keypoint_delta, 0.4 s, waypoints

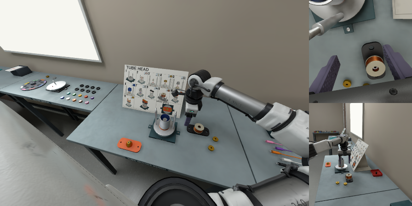R 170 425 349, 0 100 0, 24 0 97, 72. Base. Camera 546, 0 68 74, 100 0 0

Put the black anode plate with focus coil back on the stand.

R590564499502501500504500499 B500500500
